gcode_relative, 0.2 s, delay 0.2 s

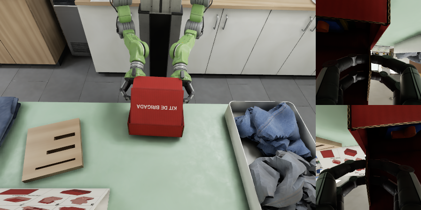R 602 -98 933, 92 -4 -39, 6 100 4, 0, tips 18 -9 129, 18 6 130, -18 7 131, -18 -7 131. L 602 113 933, 92 4 -40, -6 100 -4, 0, tips 18 9 130, 18 -6 130, -18 -7 131, -18 8 131. Base. Camera 1140 16 1590, -63 0 -78, -4 100 3

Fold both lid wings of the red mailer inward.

T1 G91 G1 X-0.1 Y0.1 Z-1.0 A-0.5 B0.0 C0.0 S0.3
T2 G91 G1 X0.6 Y0.0 Z-0.4 A0.0 B0.0 C0.0 S0.3
